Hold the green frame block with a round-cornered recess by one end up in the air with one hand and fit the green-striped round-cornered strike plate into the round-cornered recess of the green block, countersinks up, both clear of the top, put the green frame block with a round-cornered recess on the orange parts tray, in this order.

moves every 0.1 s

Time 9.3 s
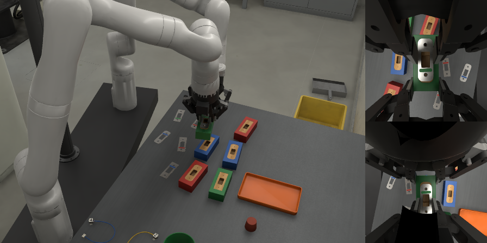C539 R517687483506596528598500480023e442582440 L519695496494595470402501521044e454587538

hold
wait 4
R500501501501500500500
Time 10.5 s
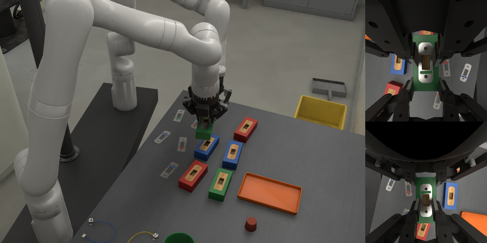C539 R517688484506595530598501480023e443583440 L519695496494595470402501521044e454587539

R500501500
R500501500
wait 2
R500501500500500500508
hold
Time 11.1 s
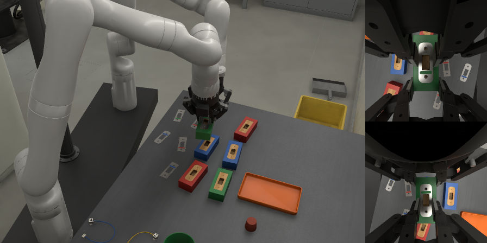C539 R517689484506595530598501480023e443583440 L519695496494595470402501520044e454587538

hold
hold
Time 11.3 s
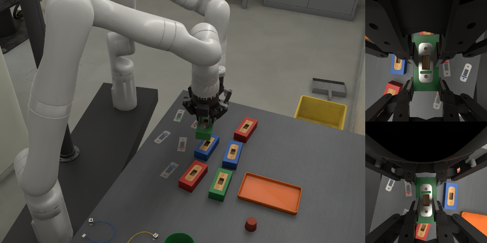C539 R517689484506595530598500480031e443583440 L519695496494595470402501521044e454587538

hold
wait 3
R499498500
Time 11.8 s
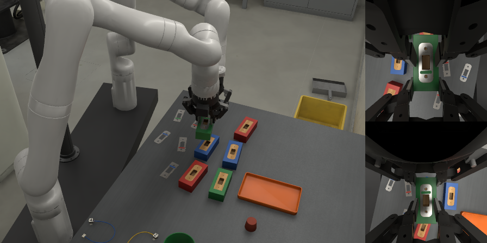C539 R517689484506595530598500480031e443583440 L519695496494595470402501521044e454587538

R497496500
R493496498
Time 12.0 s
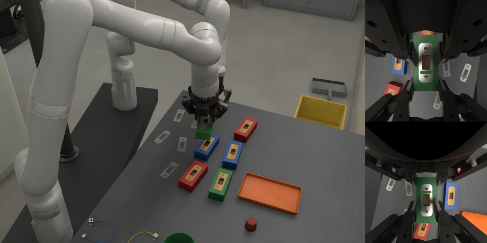C539 R517688484506595530598501480031e442582439 L519695496494595470402501521044e454587539

R489499496
R489501498
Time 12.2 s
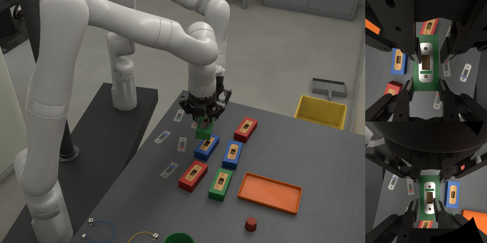C539 R515688484506595530598501480031e440581438 L519695496494595470402501521044e454587539

R493501501
R496503501
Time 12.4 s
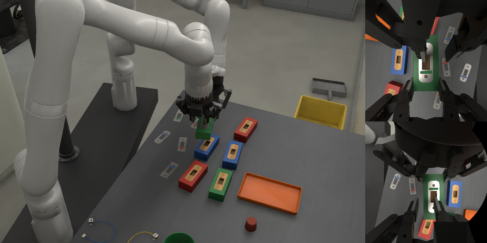C539 R512688484506595530598501480031e439581438 L519695496494595470402501521044e454587539

R499504500
R500503500
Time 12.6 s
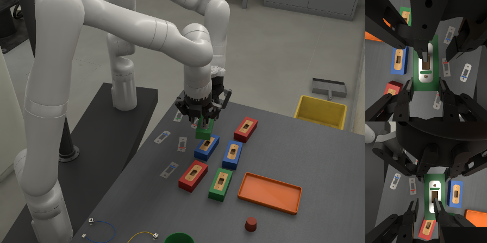C539 R512689484506595530598500480031e438581438 L519695496494595470402501521044e454587538

R500503500
hold
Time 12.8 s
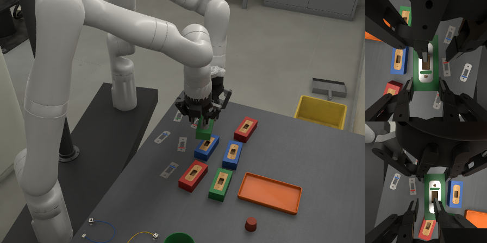C539 R512689484506595530598500480031e439581438 L519695496494595470402501520044e454587538

R500501500
R500498500
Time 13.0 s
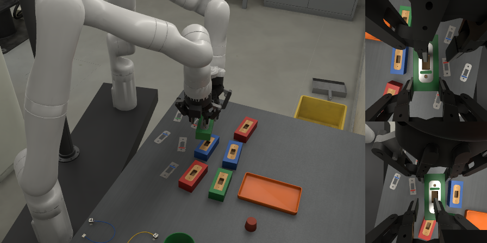C539 R512689484506595530598500480031e439581438 L519695496494595470402501520044e454587538

R500496500
R500495500
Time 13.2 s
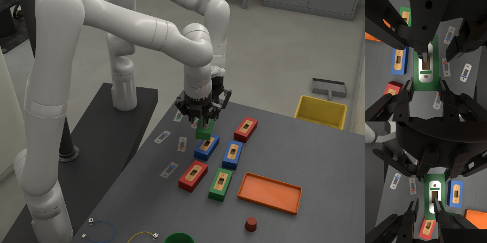C539 R512689484506595530598501480031e438581438 L519695496494595470402501521044e454587538

R501496500
hold
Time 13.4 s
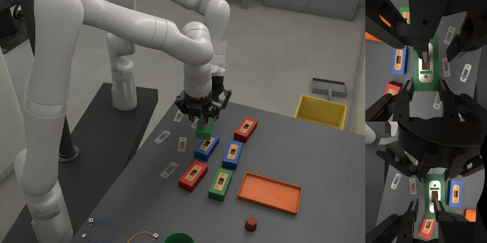C539 R512687484506595530598501480031e438581438 L519695496494595470402501521044e454587539

R500499500
hold
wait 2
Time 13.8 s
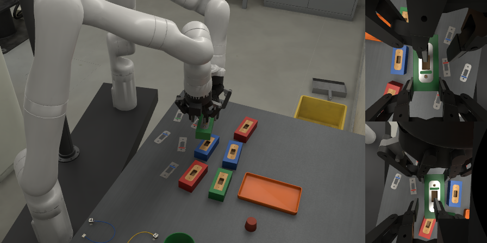C539 R512687484506595530598501480031e438581438 L519695496494595470402501521044e454587539

R499497494
R498493487 L501500499
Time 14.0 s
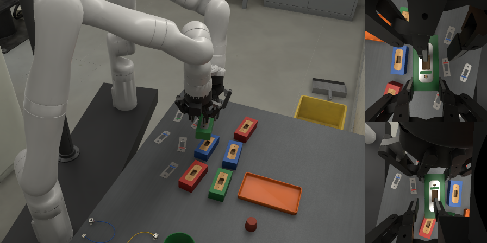C539 R512687483506595530598501480031e438581437 L519695496494595470402501521044e454587539

R496490477 L506500493500499500500
R493490470 L512500486500497501500
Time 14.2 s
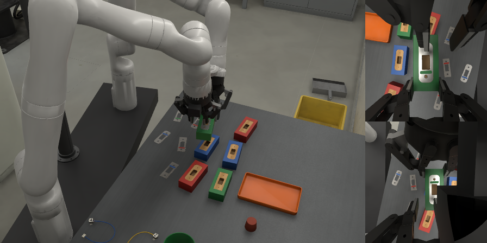C539 R511685478506595530598500480031e435580435 L520695495495595470402501520044e455588537

R492489462 L518500477499492501500
R491489460 L522500471499486500500
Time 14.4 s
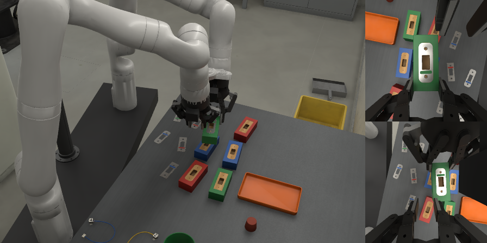C539 R509682470506595530598500480031e432578432 L524695490495595469401500514044e457590533

R491490459 L523501469500482499500e500518471
R491492461 L521501469500480500500e496520470
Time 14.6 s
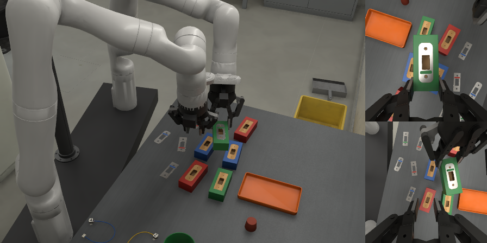C539 R507680460506595531598500480031e429578429 L530695483500595469400500500044e457594527

R492493462 L519502471499479500500e496519473
R493494462 L519502474499479499500e493521472
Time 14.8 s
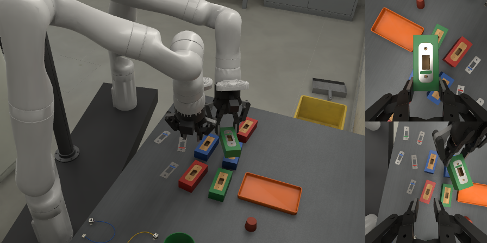C539 R506678452506595531598500480031e426577427 L534695477505595470401500484044e457599520

R492494465 L517504474499479499500e491528467
R493495470 L516504474499478500500e490533464
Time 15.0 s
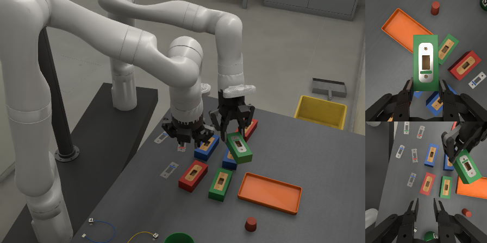C539 R504677444506595531598500480031e424577425 L538696471510595471405500468044e455605513

R495496475 L515505475499479500500e493536465
R497497482 L515506476499480500500e495537468
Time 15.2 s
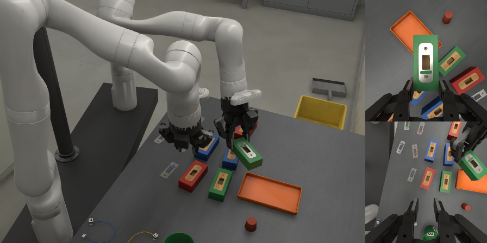C539 R503676438506595531598500480031e424576424 L541697465515595473412500452044e453613505

R497498488 L515507477500481500500e498537472
R498500494 L514508477500482499500e501537475
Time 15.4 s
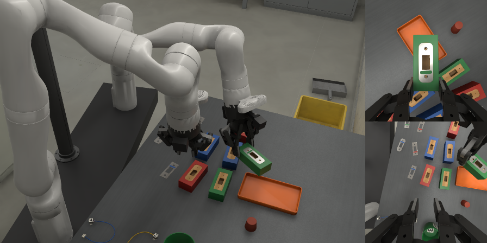C539 R502675435506595531598500480031e423576424 L545699460519595475421500439044e453622498

L513510478499482499500e503537478
L513512478499483500500e506536482
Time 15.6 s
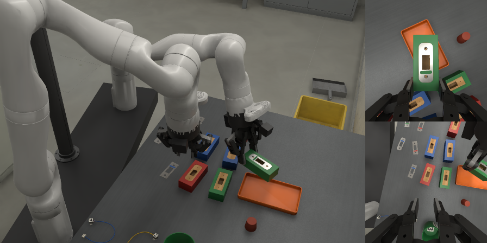C539 R502675435506595530598500480031e423576424 L548701455523595478430500429044e454630493

L513517478499486500500e511531486
L513522479499489500500e513526490
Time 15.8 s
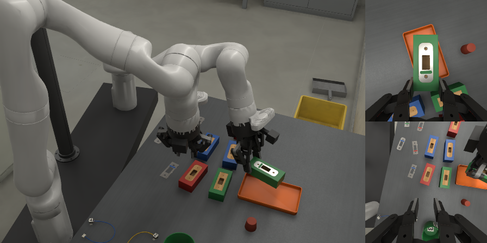C539 R502675435506595530598500480031e423576424 L551704450525595481439500421044e457638490

L510523485
L505519491499499499500
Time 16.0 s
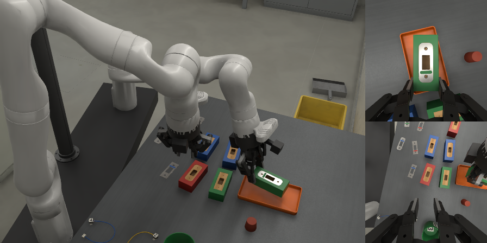C539 R502675435506595530598500480031e423576424 L553710446525595482443500418044e460642489

L503513497
L500507499
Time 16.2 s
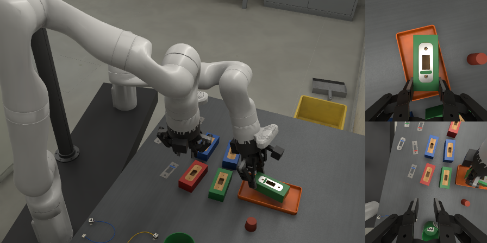C539 R502675435506595530598500480031e423576424 L553713445526595482443500418044e459644488

hold
hold
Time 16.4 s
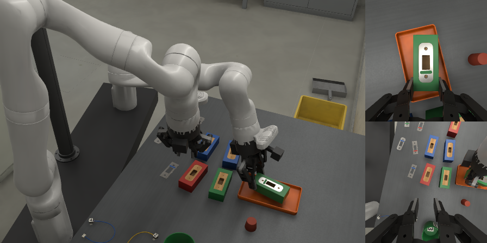C539 R502675435506595530598500480031e423576424 L554714445526595482443500418044e459644488

L500500500
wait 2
L500504500
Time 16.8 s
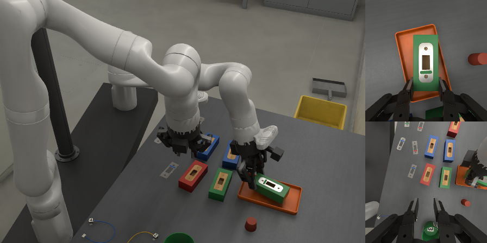C539 R502675435506595530598501480031e423576424 L554714445526595482443500418044e459644488

L500508500
L500510500
